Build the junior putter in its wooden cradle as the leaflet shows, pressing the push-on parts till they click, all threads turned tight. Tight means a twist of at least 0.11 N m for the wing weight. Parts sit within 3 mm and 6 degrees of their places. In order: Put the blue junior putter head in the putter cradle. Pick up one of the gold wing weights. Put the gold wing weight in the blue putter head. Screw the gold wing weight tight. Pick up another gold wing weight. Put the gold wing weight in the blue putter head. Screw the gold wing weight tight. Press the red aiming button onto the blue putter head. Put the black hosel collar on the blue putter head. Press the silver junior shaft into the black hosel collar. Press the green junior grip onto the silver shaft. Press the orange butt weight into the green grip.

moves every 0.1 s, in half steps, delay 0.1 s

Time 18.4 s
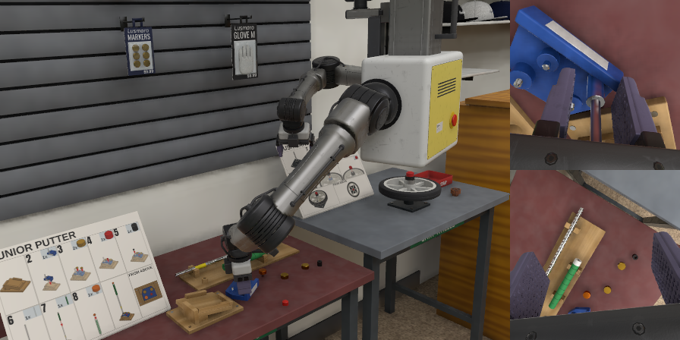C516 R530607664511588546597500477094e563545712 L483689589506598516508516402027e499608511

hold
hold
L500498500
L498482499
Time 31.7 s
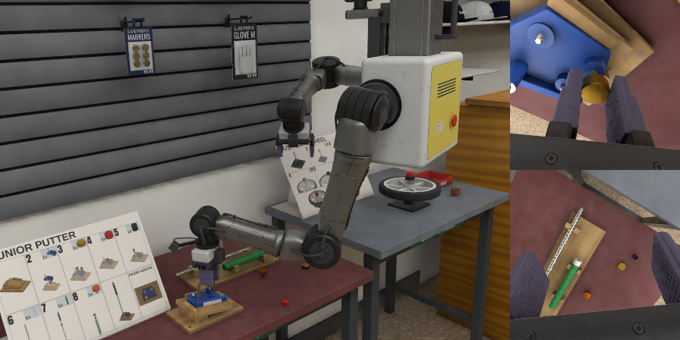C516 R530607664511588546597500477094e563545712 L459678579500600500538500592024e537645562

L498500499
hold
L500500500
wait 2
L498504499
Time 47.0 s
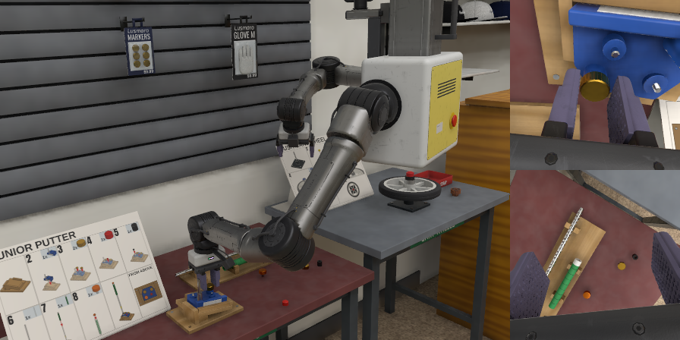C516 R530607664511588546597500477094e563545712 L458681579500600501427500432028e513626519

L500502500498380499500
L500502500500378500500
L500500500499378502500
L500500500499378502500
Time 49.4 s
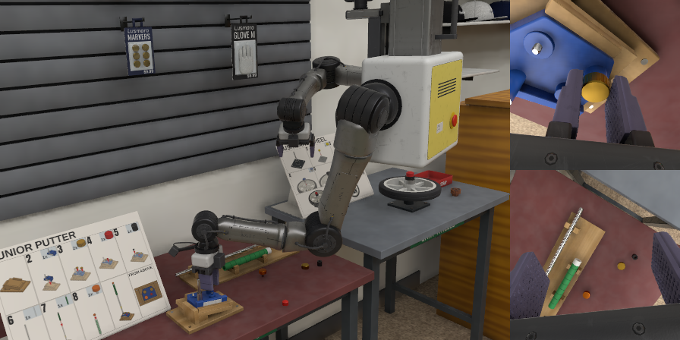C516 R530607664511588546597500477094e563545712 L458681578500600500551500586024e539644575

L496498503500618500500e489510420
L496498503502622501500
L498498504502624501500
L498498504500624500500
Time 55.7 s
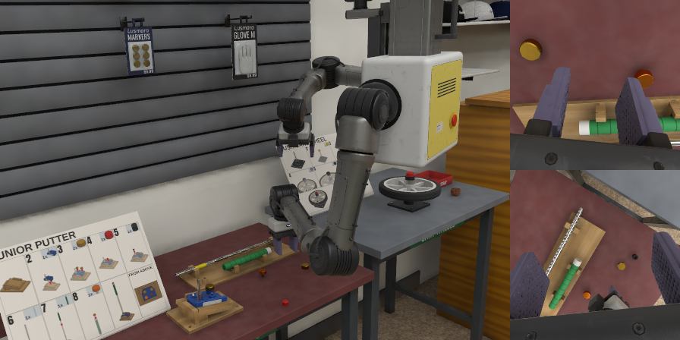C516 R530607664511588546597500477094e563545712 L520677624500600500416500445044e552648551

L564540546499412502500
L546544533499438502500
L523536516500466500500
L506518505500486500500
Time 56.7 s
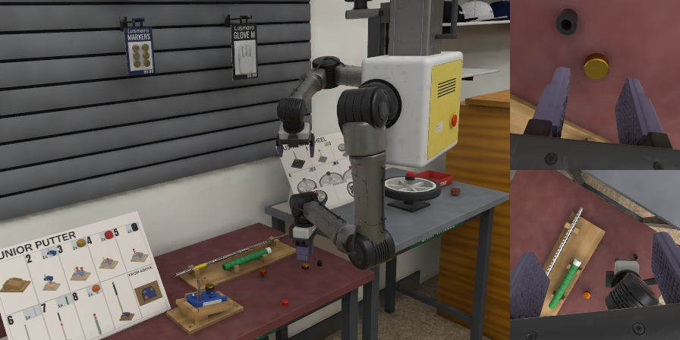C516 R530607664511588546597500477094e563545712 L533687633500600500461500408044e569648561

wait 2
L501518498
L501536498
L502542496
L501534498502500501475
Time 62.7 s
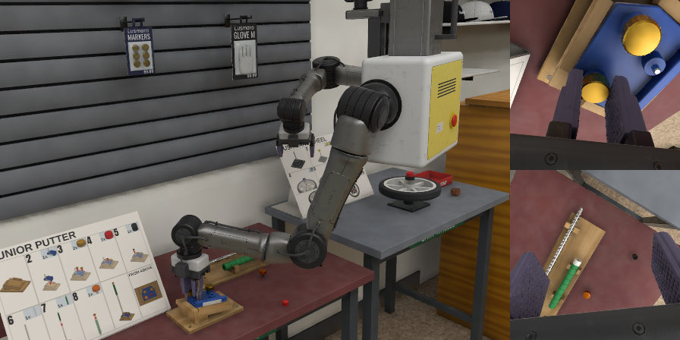C516 R530607664511588546597500477094e563545712 L447680570501600500573500432024e526642552

L498502499500624500500
L498502499500624500500
L500504500500622500500
L500504500500622500500
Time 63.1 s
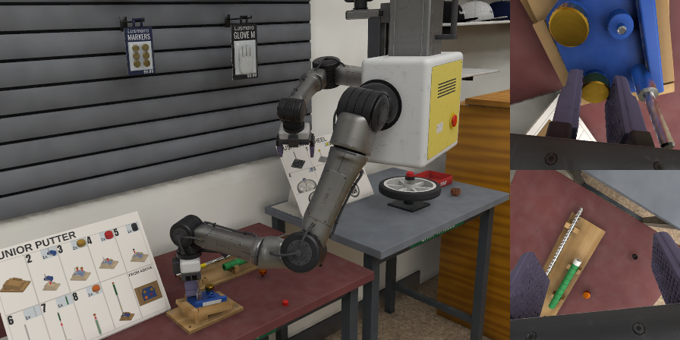C516 R530607664511588546597500477094e563545712 L447680570500600500493500400024e521637537

L500504500500624500500
L500504500500624500500
L500504500500624500500
L500504500500624500500
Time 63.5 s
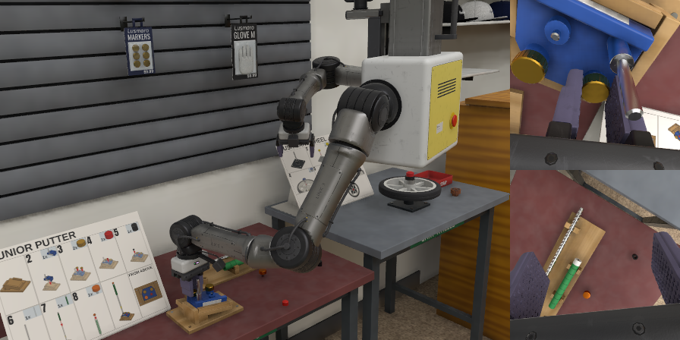C516 R530607664511588546597500477094e563545712 L447681570500600500417500444024e515630525

L500504500500624500500
L500504500500624500500
L500504500500624500500e475466474
L500504500500624500500
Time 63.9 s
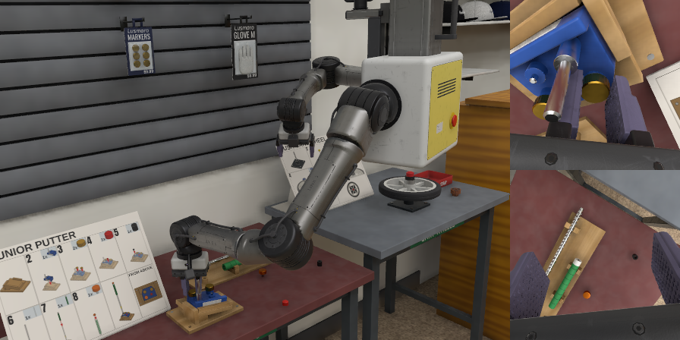C516 R530607664511588546597500477094e563545712 L447681570500600500404500529024e509622518

L502504501500624500500
L502504501500622500500
L502504501500624500500
L502504501500624500500
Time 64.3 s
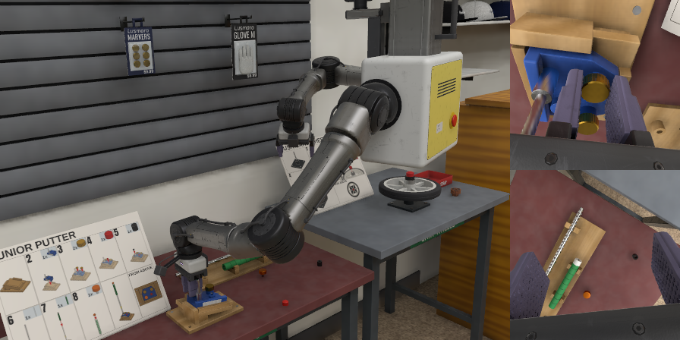C516 R530607664511588546597500477094e563545712 L447681570500600500463500593024e503615514

L502504501500624500500
L503504499502624501500e484478492
L503504499500614500500
L503504499500574500500
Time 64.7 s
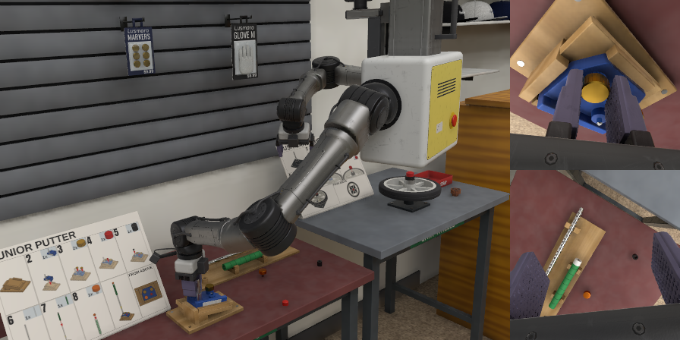C516 R530607664511588546597500477094e563545712 L447681570500600500547500588024e499609512

hold
hold
hold
L500500500
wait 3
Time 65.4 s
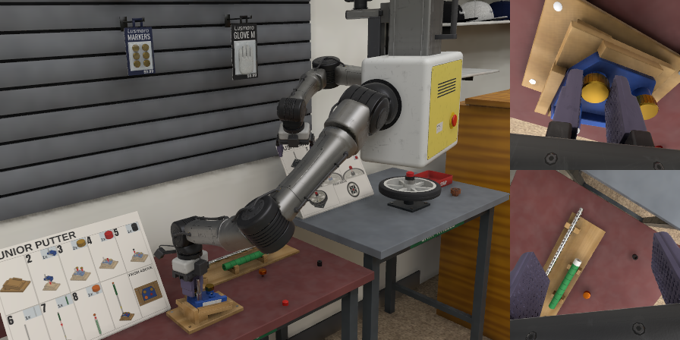C516 R530607664511588546597500477094e563545712 L447681570500600500558500581024e499609512

L500500500500500500510
L500500500500500500504
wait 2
L500500500500482500500
L500502500500436500500
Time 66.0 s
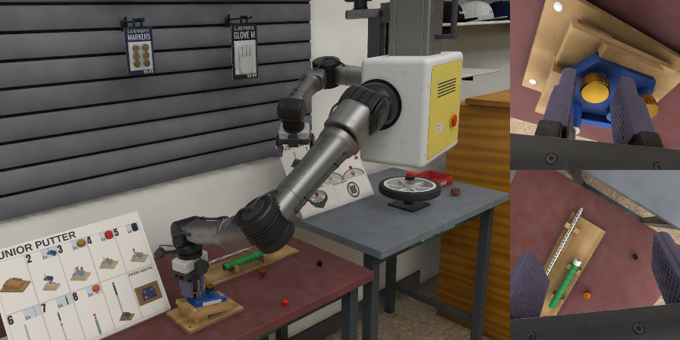C516 R530607664511588546597500477094e563545712 L447681570500600500557500582034e499609512

L503502499500396500500
L503500499500380500500
L500498500500380500500
L497498501500380500500e524534515
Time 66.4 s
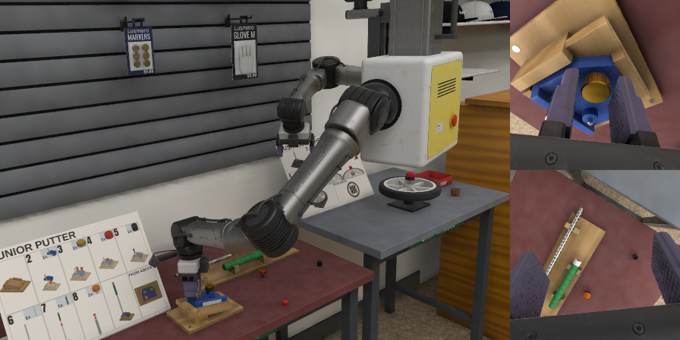C516 R530607664511588546597500477094e563545712 L447681570500600500487500599028e502613513

L500500500500378500500
L502502501500378500500
L500500500500378500500
L497500501500378500500
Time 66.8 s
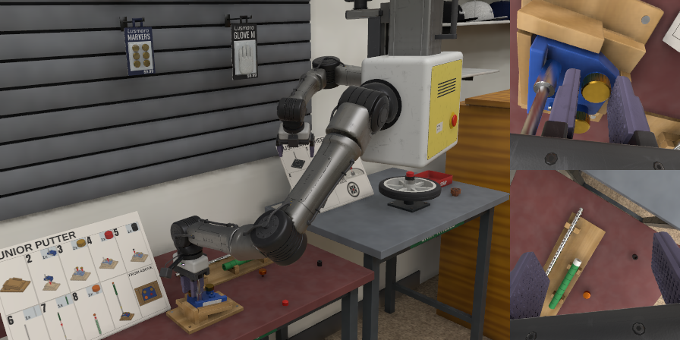C516 R530607664511588546597500477094e563545712 L447681570500600500415500552028e508621517

L500500500498378499500
L502502501498378499500e532540534
L500500500500378500500
L500502500500378500500
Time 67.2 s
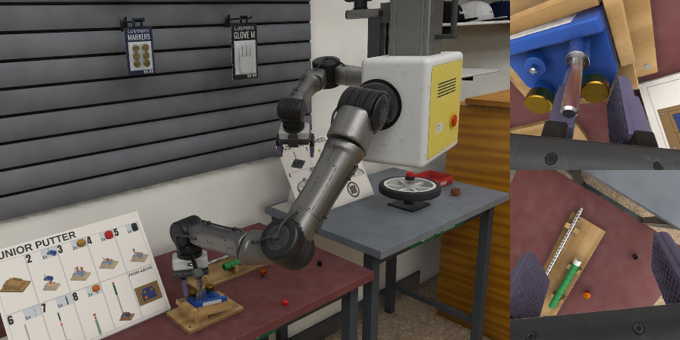C516 R530607664511588546597500477094e563545712 L447681570500600500406500465028e514629523

L500500500500378500500
L500500500500380500500
L502500501498380499500
L499500502498378499500
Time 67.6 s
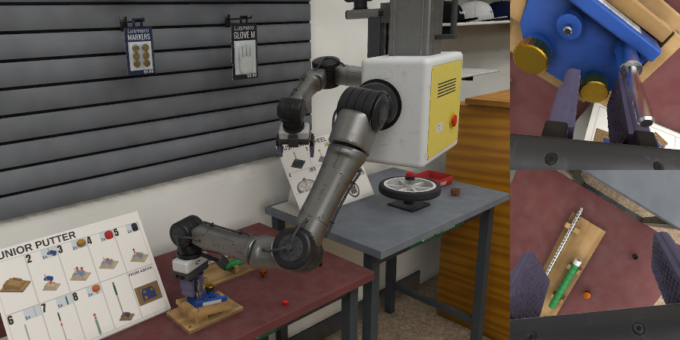C516 R530607664511588546597500477094e563545712 L447680570500600501468501405028e520636533

L499500502499378502500e528528568
L500500500499378502500
L502500501500378500500
L499500502500380500500
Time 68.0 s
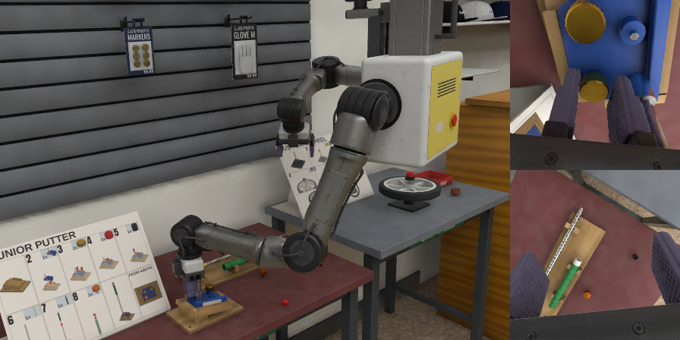C516 R530607664511588546597500477094e563545712 L447680570500600500545500411028e525640544

L497500501498380499500
L499500502498378499500
L499500502499378502500
L500500500499378502500
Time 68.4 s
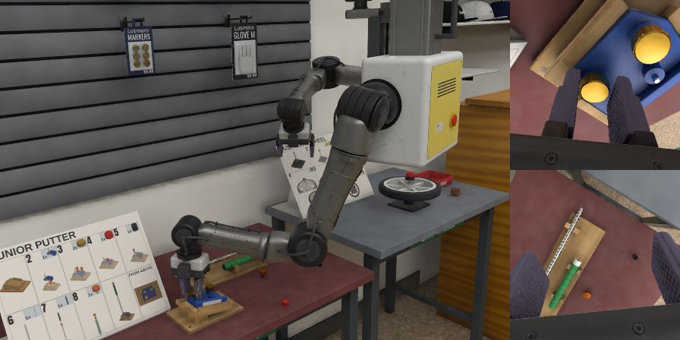C516 R530607664511588546597500477094e563545712 L447681570501600501598499479028e528642560

L500500500500378500500e503492569
L497498501498380499500
L497498501497380501500
L499498502499378502500
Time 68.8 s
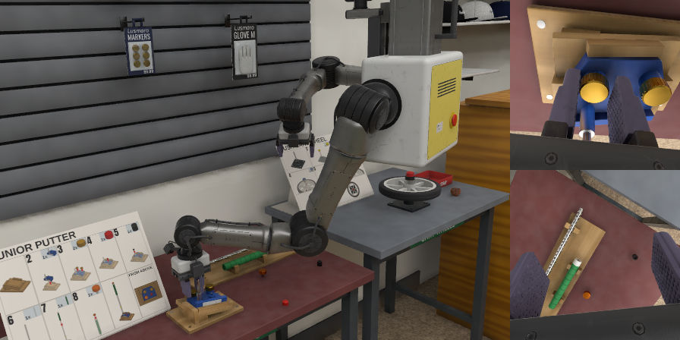C516 R530607664511588546597500477094e563545712 L447681570500600501570499571028e528639579

L500500500500396500500e493482553
L498500499498444499500
L496498498497482501491
hold
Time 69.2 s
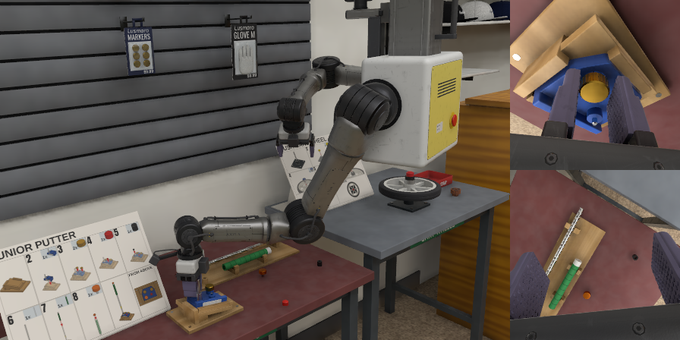C516 R530607664511588546597500477094e563545712 L447681570500600500519500598028e527637586

hold
hold
hold
L500500500500502500494
L500500500500520500500
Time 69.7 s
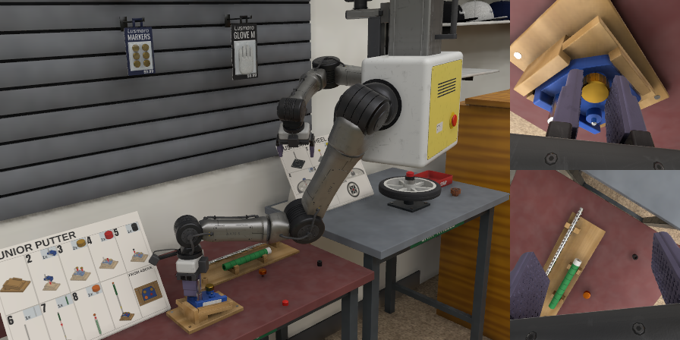C516 R530607664511588546597500477094e563545712 L447681570500600500518500598024e527637586

L500500500500564500500
L500500500500604500500e507520443
L500500500500620500500
L498500499500622500500
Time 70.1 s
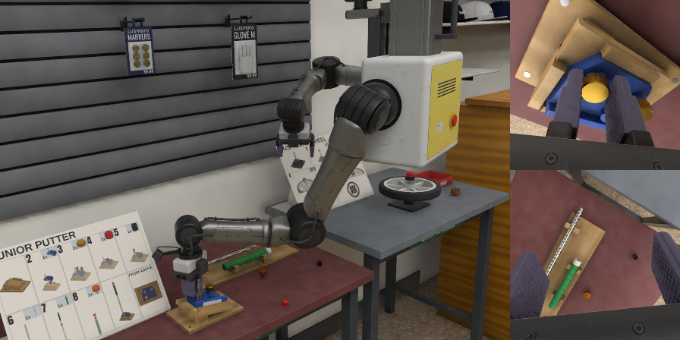C516 R530607664511588546597500477094e563545712 L447681570500600500566500575024e529640576

L498500499500622500500
L498500499500622500500e495510421
L498500499500622500500
L498500499500622500500
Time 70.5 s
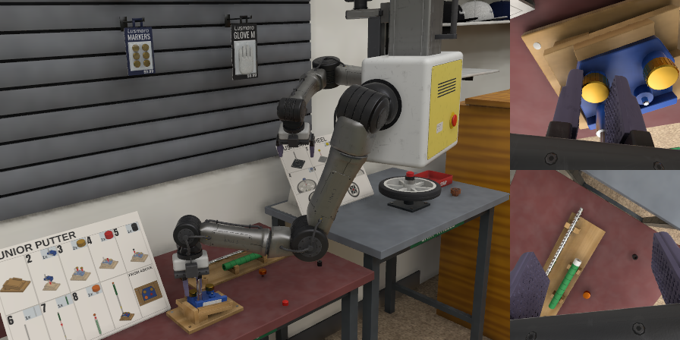C516 R530607664511588546597500477094e563545712 L447681570500600500600500496024e528642560

L498500499500620500500
L498500499500622500500
L498500499500622500500
L498500499500622500500
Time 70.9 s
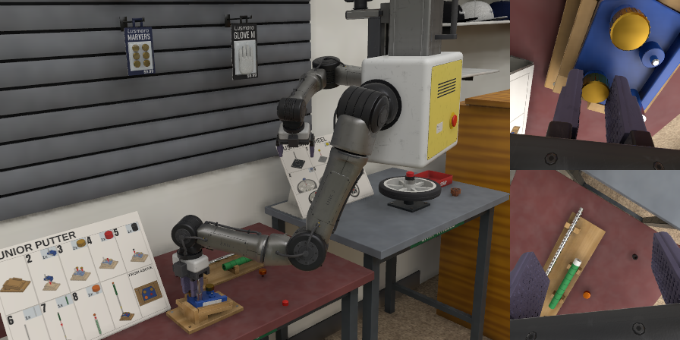C516 R530607664511588546597500477094e563545712 L447681570500600500559500419024e525640546

L498500499500622500500
L498500499500622500500
L498500499500622500500
L498500499500622500500
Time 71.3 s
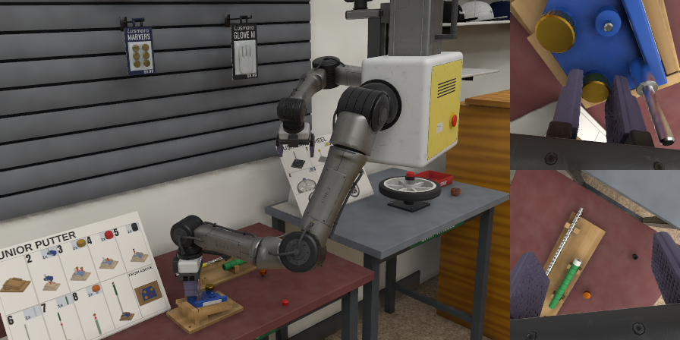C516 R530607664511588546597500477094e563545712 L447681570500600500474500403024e520635532

L498500499500622500500
L498500499500622500500
L498500499500622500500
L498500499500622500500
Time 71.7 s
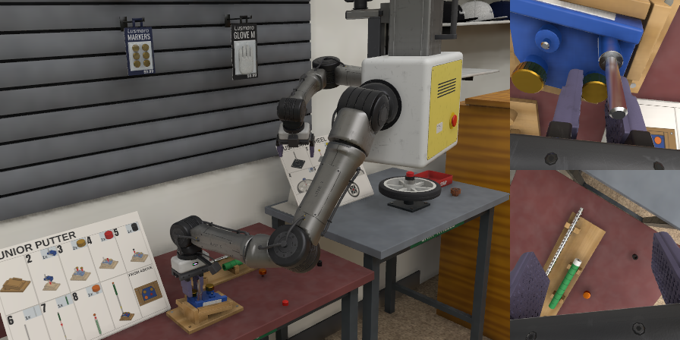C516 R530607664511588546597500477094e563545712 L447681570500600500413500450024e515629524

L498500499500622500500
L498500499500622500500
L498500499500620500500
L498500499500622500500
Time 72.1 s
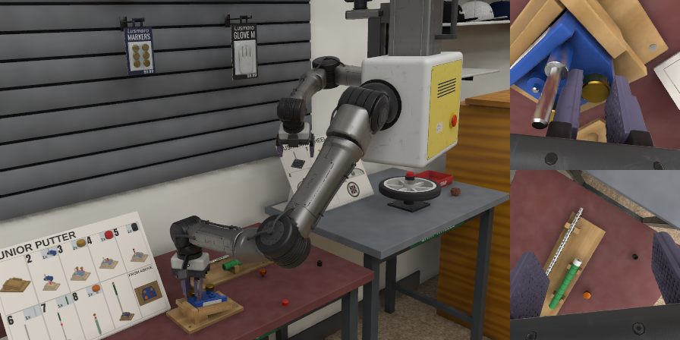C516 R530607664511588546597500477094e563545712 L447681570500600500412500547024e506619516

L498500499502622501500e479470485
L498500499502622501500
L500500500499622502500
L500500500499622502500
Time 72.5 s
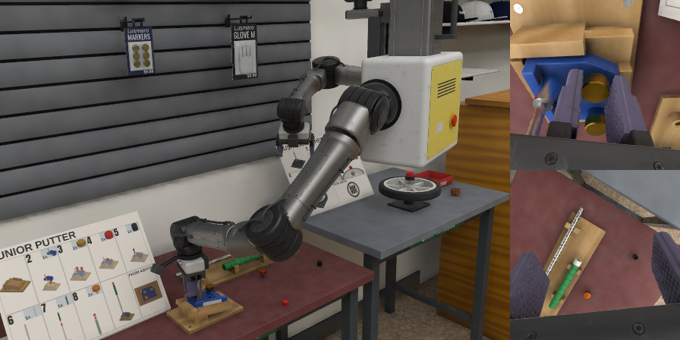C516 R530607664511588546597500477094e563545712 L447681570500600500481500598024e502613513

L498500499500622500500
L498500499500604500500
L498500499500558500500
hold
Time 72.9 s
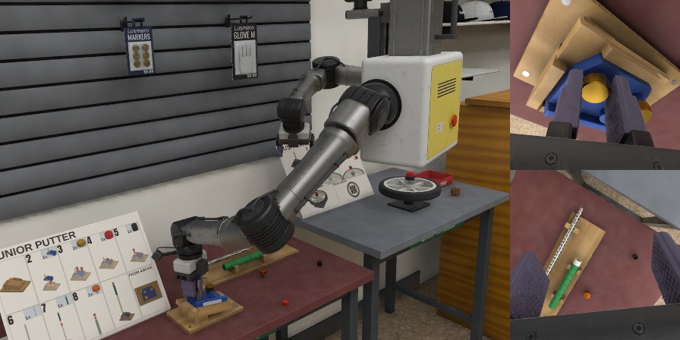C516 R530607664511588546597500477094e563545712 L447681570500600500556500583024e498608512

hold
L498500499500500500510
L498500499500500500505
hold
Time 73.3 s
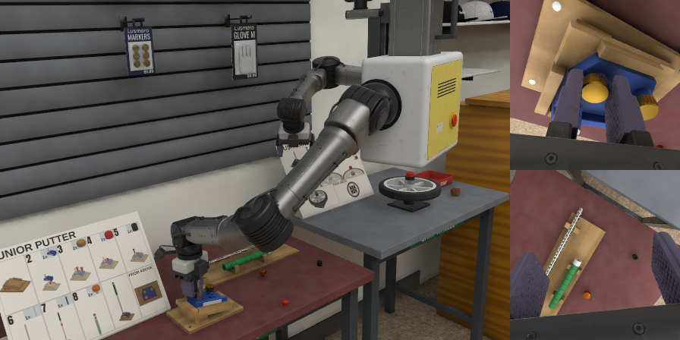C516 R530607664511588546597500477094e563545712 L447681570500600500559500581024e498608512

hold
L500500500500496500500
L502500501500460500500
L502500501500412500500e518522505
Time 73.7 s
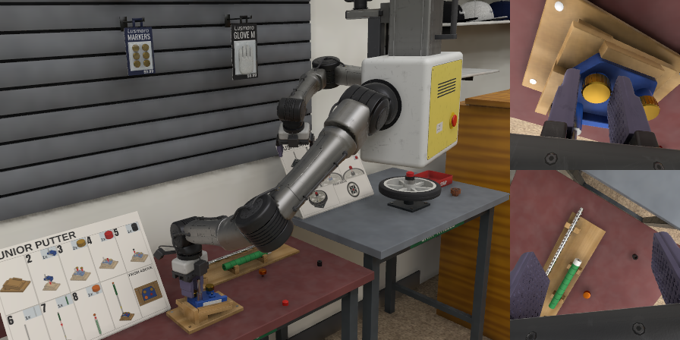C516 R530607664511588546597500477094e563545712 L447681570500600500549500587029e499608512

L502500501500384500500
L502502501500378500500
L500500500500378500500
L498500499499378502500
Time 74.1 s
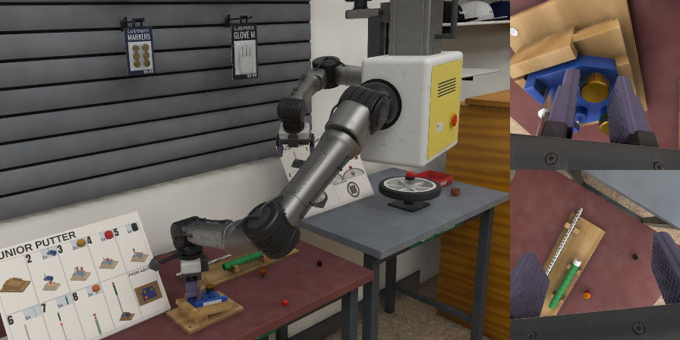C516 R530607664511588546597500477094e563545712 L447681570500600500465500594029e503614514

L500500500500378500500e526536515
L502500501500378500500
L502502501500378500500
L500500500500380500500
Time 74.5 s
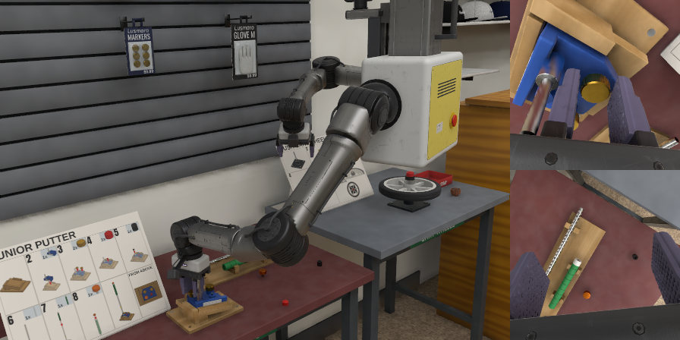C516 R530607664511588546597500477094e563545712 L447681570500600500405500532029e508621517

L500500500498378499500
L500500500498378499500e530540538
L499502502500378500500
L500502500500378500500
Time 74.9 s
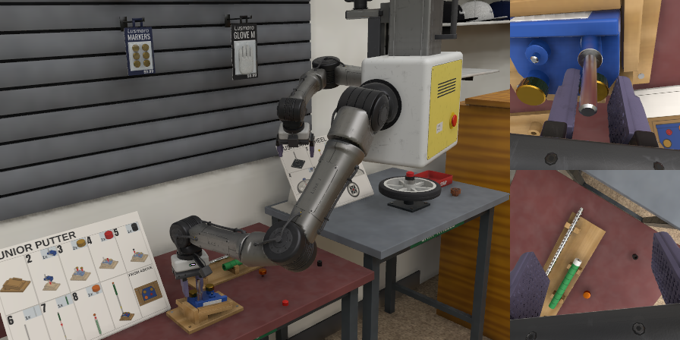C516 R530607664511588546597500477094e563545712 L447681570500600500411500455029e513627522

L500500500500378500500
L500500500499380502500
L500500500498378499500
L500500500500378500500
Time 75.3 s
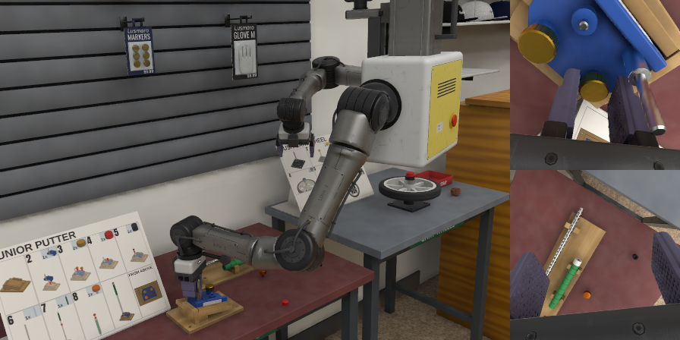C516 R530607664511588546597500477094e563545712 L447681570500600500490500400029e521636534

L499500502500378500500
L499500502500380500500
L499500502498378499500
L500500500497378501500
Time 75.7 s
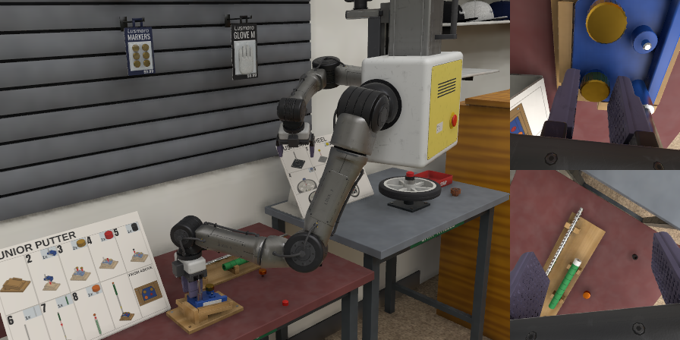C516 R530607664511588546597500477094e563545712 L447681570501600501572500430029e525641548

L502500501499378502500
L502500501500380500500
L499500502500380500500
L497498501498380499500
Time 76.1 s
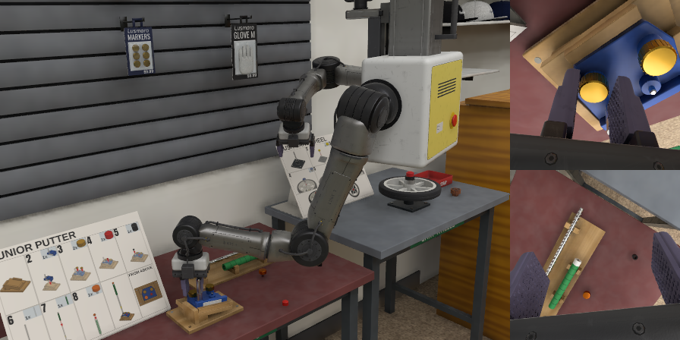C516 R530607664511588546597500477094e563545712 L447681570500600501599500512029e528642564

L497498501497378501500
L497500501497378501500
L500500500499378502500e496482565
L498498499499382502500
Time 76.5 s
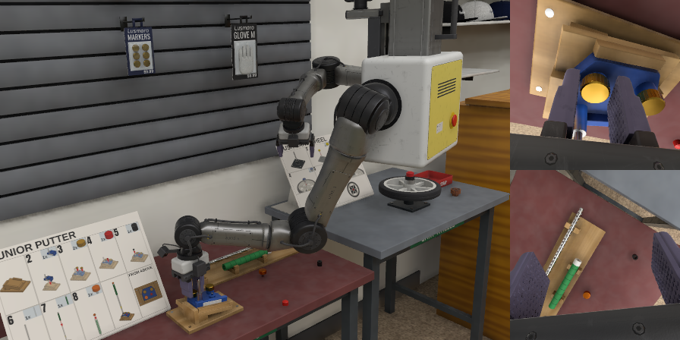C516 R530607664511588546597500477094e563545712 L447681570500600501552500585029e528639580

L498498499500420500500e491480552
L499500502500466500490
hold
hold
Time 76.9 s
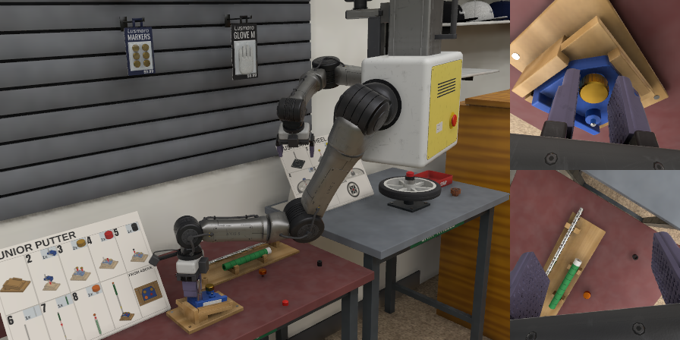C516 R530607664511588546597500477094e563545712 L447681570500600501518499598029e527637587

hold
hold
hold
L497498501500504500500
L497498501500542500494
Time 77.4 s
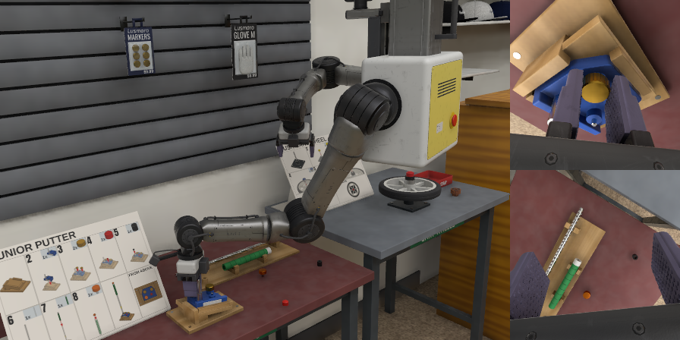C516 R530607664511588546597500477094e563545712 L447681570500600500518500598024e527637587

L498498499500588500500
L498498499500614500500
L498498499500620500500e505520428
L500500500500622500500
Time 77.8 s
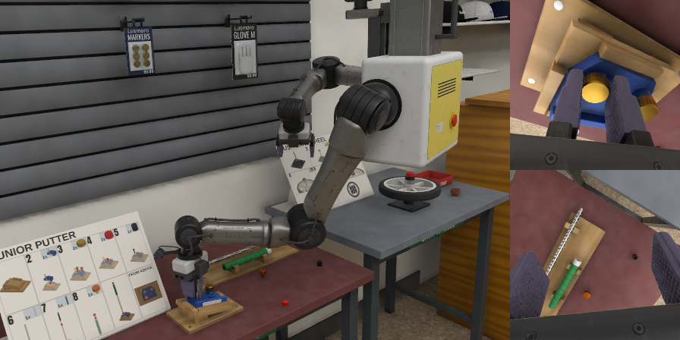C516 R530607664511588546597500477094e563545712 L447681570500600500573500568024e528640575

L500500500500622500500
L499500502502622501500
L500500500502622501500
L500500500500622500500
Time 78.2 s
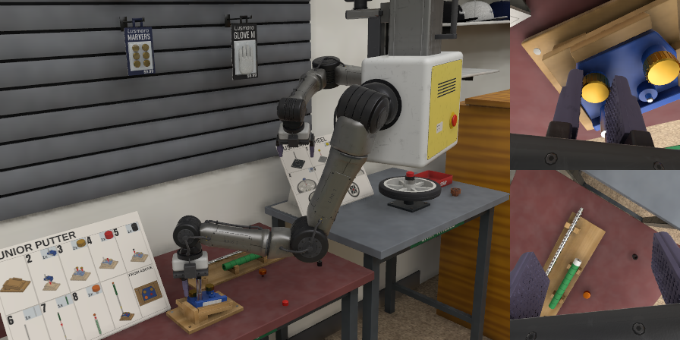C516 R530607664511588546597500477094e563545712 L447681570500600500599500485024e528642560

L500500500500622500500e485494420
L500500500500622500500
L500500500500622500500
L500500500500622500500
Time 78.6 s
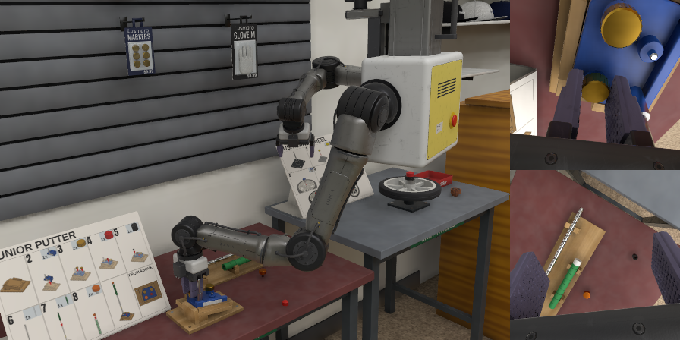C516 R530607664511588546597500477094e563545712 L447681570500600500550500413024e525640544

L500500500500622500500
L500500500500620500500
L500500500500620500500
L501500498500622500500
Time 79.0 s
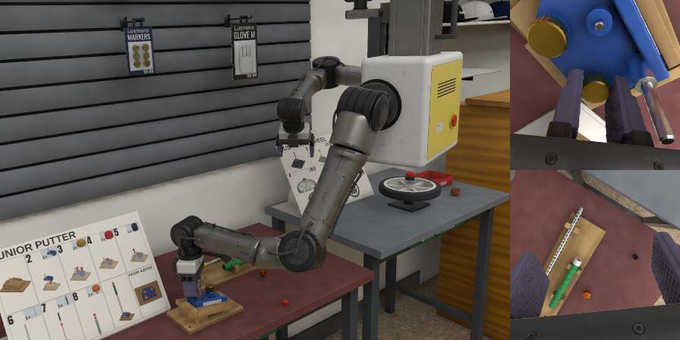C516 R530607664511588546597500477094e563545712 L447681570500600500463500407024e519634531

L501500498500622500500
L499500497500622500500
L498500499500622500500
L498500499500622500500
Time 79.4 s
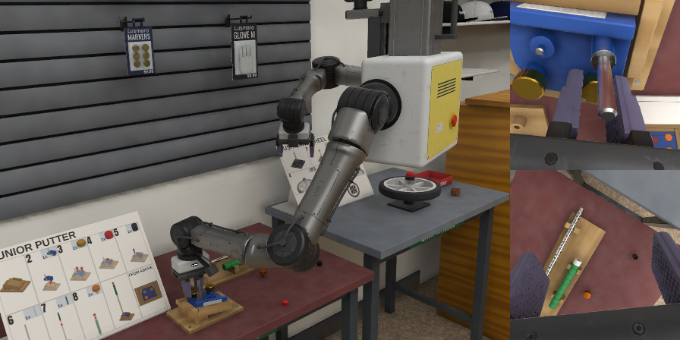C516 R530607664511588546597500477094e563545712 L447681570500600500404500471024e512626521

L498500499500622500500
L498500499499622502500e475468478
L498500499499622502500
L498500499500622500500
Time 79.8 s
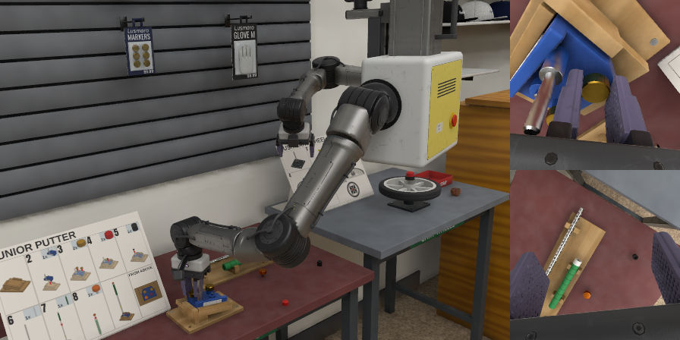C516 R530607664511588546597500477094e563545712 L447681570500600500417500556024e507619516

L498500499500622500500
L498500499500622500500
L500500500500624500504
L501500498500622500504e482476491
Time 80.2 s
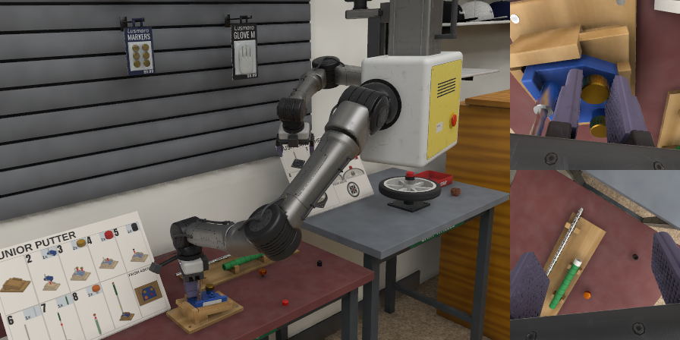C516 R530607664511588546597500477094e563545712 L447681570500600500491500600024e501612513

L501500498500620500500
L501500498500584500500
L498498499500538500500
hold
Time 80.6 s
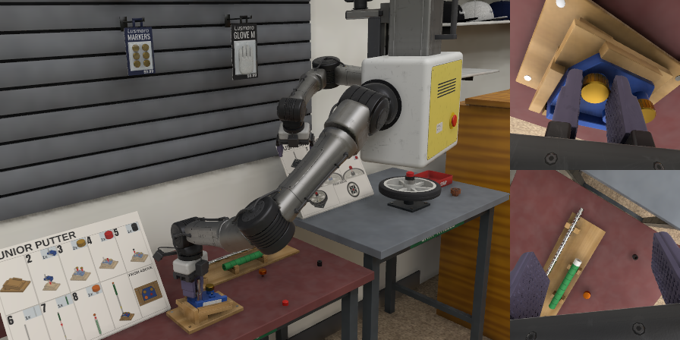C516 R530607664511588546597500477094e563545712 L447681570500600500557500582025e499609512

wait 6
L496498500
hold
hold
L496498500501500503510
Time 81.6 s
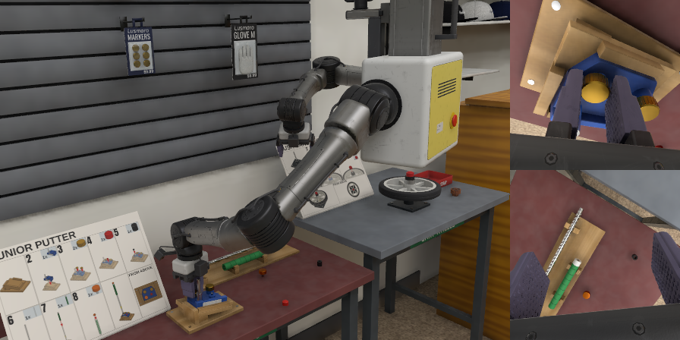C516 R530607664511588546597500477094e563545712 L447681570501600500558500581024e499609512

L496498500501500503504
hold
L497498501500500500500
hold
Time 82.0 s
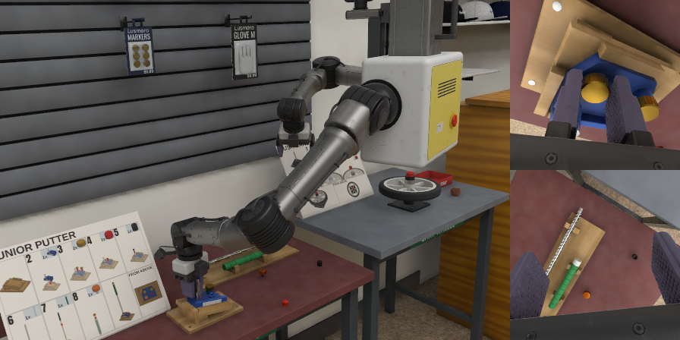C516 R530607664511588546597500477094e563545712 L447681570500600500558500581028e499609512

hold
L503498499
L502476501
L500446500
